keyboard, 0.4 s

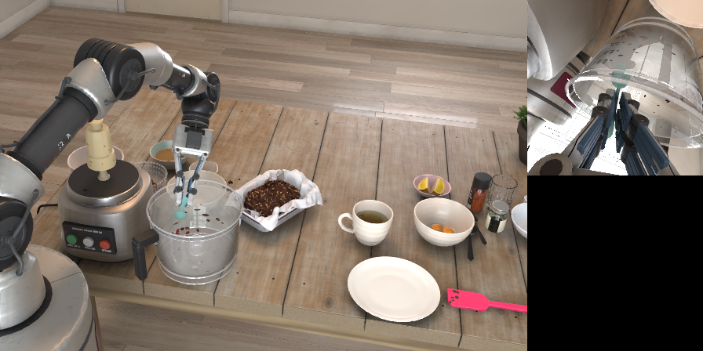R -154 819 1115, -10 71 -70, 98 21 7, 9. Camera 1731, 2 56 83, 100 -3 0

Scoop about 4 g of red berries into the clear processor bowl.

> d1 r60 i15 q5 j2 x9
